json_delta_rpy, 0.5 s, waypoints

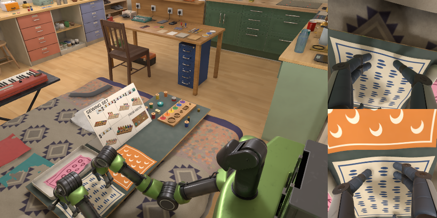R 724 -40 29, 0 -1 -100, -100 2 0, 48, tips 0 -33 146, 12 32 147, -12 32 147. L 733 161 29, -2 0 -100, 100 9 -2, 48, tips 0 33 146, 12 -32 147, -12 -32 147. Base. Camera -5 462 1042, 47 -68 -56, -83 -56 -1

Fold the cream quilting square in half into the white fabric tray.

{"right": {"position": {"x": -0.2, "y": -1.4, "z": -11.7}, "thumb": {"thumb_x": 0.0, "thumb_y": -0.2, "thumb_z": 0.0}, "index": {"index_x": 0.0, "index_y": 0.1, "index_z": -0.1}, "middle": {"middle_x": 0.0, "middle_y": 0.1, "middle_z": -0.1}}, "left": {"position": {"x": 0.4, "y": 0.0, "z": -11.9}, "rotation": {"roll": 0.1, "pitch": -0.2, "yaw": -0.3}, "index": {"index_x": 0.0, "index_y": -0.1, "index_z": -0.1}, "middle": {"middle_x": 0.0, "middle_y": -0.2, "middle_z": 0.0}}, "base": {"forward": 0.0, "left": -0.1, "turn_left": 0.0}}
